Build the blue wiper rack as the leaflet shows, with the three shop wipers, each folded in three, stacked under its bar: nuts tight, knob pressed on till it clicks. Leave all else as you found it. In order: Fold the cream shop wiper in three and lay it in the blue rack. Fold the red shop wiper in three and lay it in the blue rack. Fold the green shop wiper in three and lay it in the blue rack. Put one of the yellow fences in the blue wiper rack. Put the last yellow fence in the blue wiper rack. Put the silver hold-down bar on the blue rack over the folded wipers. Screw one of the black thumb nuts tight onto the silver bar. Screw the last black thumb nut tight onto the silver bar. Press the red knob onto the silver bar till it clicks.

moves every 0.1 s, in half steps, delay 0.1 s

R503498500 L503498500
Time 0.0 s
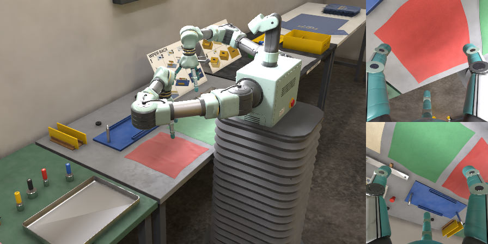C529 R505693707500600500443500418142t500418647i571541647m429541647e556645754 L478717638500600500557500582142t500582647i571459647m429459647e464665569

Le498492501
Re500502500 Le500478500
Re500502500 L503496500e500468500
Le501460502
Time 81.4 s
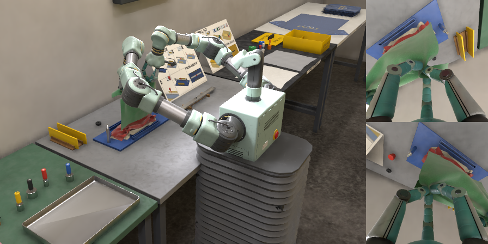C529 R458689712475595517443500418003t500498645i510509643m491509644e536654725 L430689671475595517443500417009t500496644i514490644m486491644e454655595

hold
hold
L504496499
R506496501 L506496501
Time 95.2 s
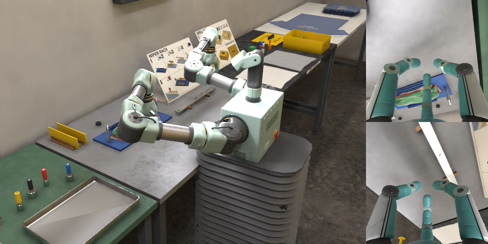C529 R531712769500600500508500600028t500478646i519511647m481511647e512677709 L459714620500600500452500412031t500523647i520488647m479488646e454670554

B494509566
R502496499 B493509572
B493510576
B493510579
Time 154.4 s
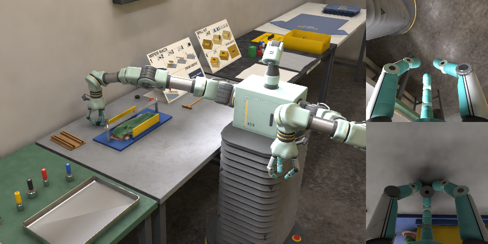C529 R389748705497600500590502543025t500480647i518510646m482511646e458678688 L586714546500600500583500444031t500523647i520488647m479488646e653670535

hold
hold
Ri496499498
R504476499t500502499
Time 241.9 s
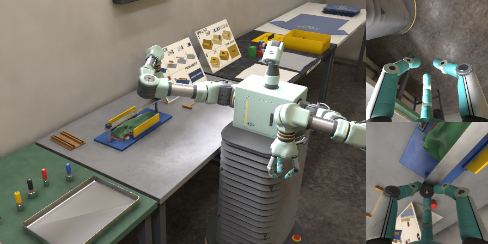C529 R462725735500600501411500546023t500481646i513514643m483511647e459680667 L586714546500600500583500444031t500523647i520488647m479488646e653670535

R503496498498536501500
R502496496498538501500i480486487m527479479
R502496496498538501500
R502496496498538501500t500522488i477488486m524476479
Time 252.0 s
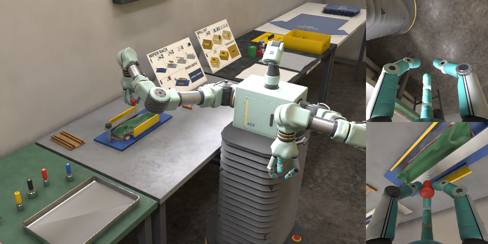C529 R436712696504599516403500522023t500481646i517510646m483510646e471682635 L586714546500600500583500444031t500523647i520488647m479488646e653670535

hold
R501510502498500501500
R502524503496500501500
R502530503496502501500
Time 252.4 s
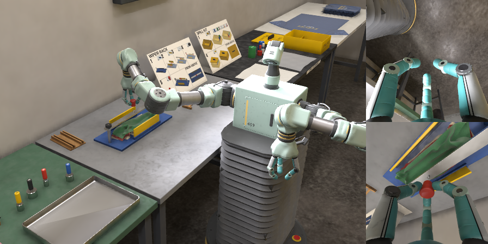C529 R436712696504599515402500522023t500481646i517510646m483510646e471682635 L586714545500600500583500444031t500523647i520488647m479488646e653670535

R502526503496502501500
R501514502
R501508502
R503506500
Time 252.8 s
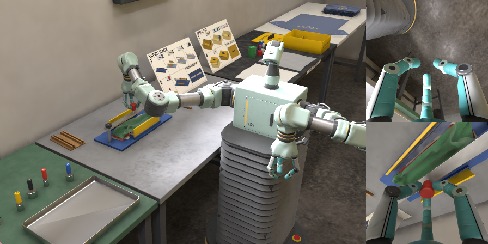C529 R436718696504599513403501523023t500481646i517510646m483510646e470686635 L586714546500600500583500444031t500523647i520488647m479488646e653670535

R503510500
R503508500
hold
hold
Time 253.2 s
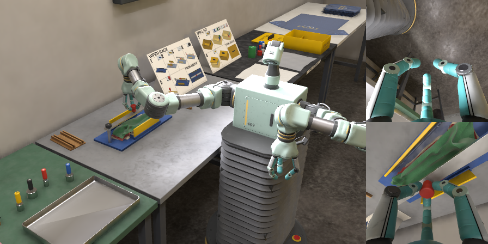C529 R436720696504599513403501523023t500481646i517510646m483510646e470688635 L586714545500600500583500444031t500523647i520488647m479488646e653670535

hold
R501504502
R501510502
R501516502
R501514502
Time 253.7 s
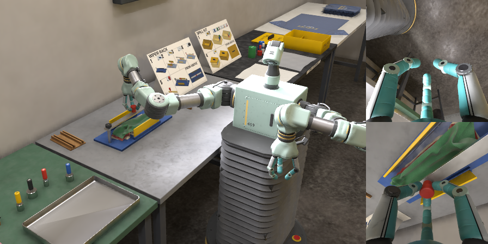C529 R436721696504599513403501523023t500481646i517510646m483510646e470689635 L586714546500600500583500444031t500523647i520488647m479488646e653670535

Rt501517491i477487486m520488488
R501504502t501520490i475486484m523486486
R501498502t501521488i473484481m526485483
R501492502t501522488i471483480m527484482
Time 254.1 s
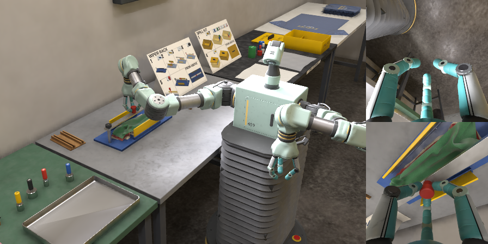C529 R436722696503599513403500523023t500481646i517510646m483510646e470690635 L586714545500600500583500444031t500523647i520488647m479488646e653670535

R501492502
R501492502
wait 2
Rt500512495i484491492m514492493
Rt500501500i499500500m501500500
R501494502t500499500i501501500m499501500
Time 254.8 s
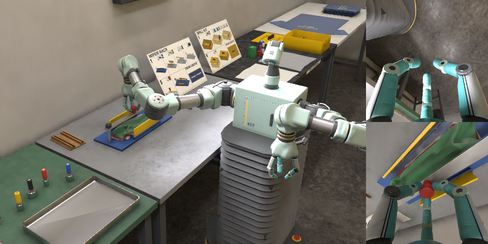C529 R436721696504599513403501523023t500480646i517510647m483510646e470689635 L586714546500600500583500444031t500523647i520488647m479488646e653670535

Rt500498500i502501500m498501500
Rt500497499i502502499m497502499
Rt500492499i507504499m493504499
Rt500483500i514508500m486508500
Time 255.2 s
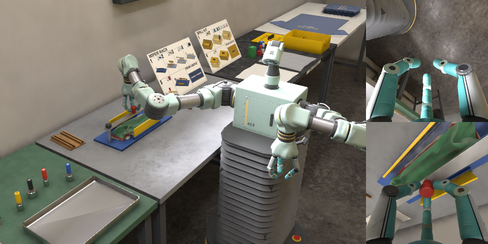C529 R436721696504599513403501523030t500477646i520512647m480512646e470689635 L586714546500600500583500444031t500523647i520488647m479488646e653670535

Rt500478500i520511500m480511500
Rt500474500i523513500m477513500
Rt500474500i524514500m476514500
Rt500473500i525515500m475515500
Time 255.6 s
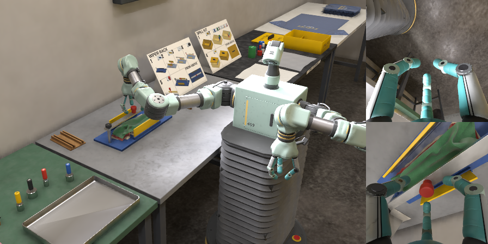C529 R436721696504599513403501523079t500451647i541523647m459523646e470689635 L586714546500600500583500444031t500523647i520488647m479488646e653670535

Rt500473500i524514500m475515500
Rt500480500i519511500m481511500
Rt500490500i511506499
Rt500496500
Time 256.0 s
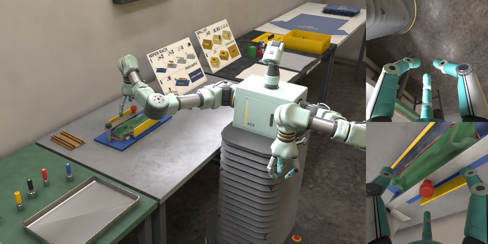C529 R436721696504599513403501523142t500420647i569540647m431540647e470689635 L586714546500600500583500444031t500523647i520488647m479488646e653670535

hold
hold
hold
hold
R503498500
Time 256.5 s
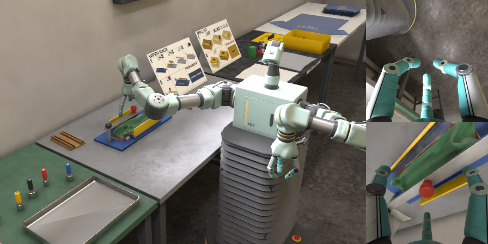C529 R436721696504599513403501523142t500418647i571541647m429541647e470689635 L586714546500600500583500444031t500523647i520488647m479488646e653670535

hold
R503494500
R501482502
R501466502
R506452501
R514442499
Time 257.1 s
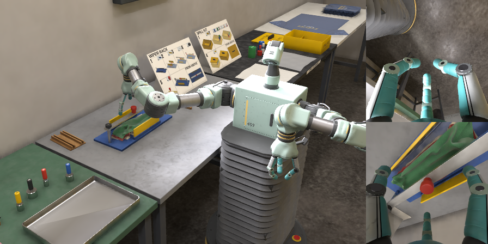C529 R436718696504599513403501523142t500418647i571541647m429541647e470687635 L586714546500600500583500444031t500523647i520488647m479488646e653670535

R532442496
R554448496
R574458493
R589466490
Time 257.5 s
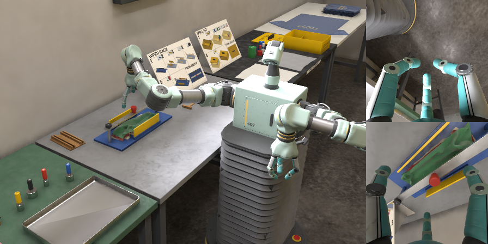C529 R443708695503599513403500523142t500418647i571541647m429541647e472678633 L586714546500600500583500444031t500523647i520488647m479488646e653670535

R598470488
R601472489
R602472490
R602472490
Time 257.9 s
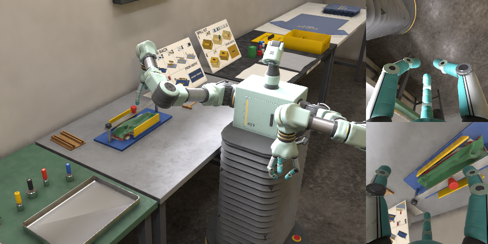C529 R460703693503599513403500523142t500418647i571541647m429541647e480671626 L586714545500600500583500444031t500523647i520488647m479488646e653670535

R581478493
R546486496
R517494500
hold
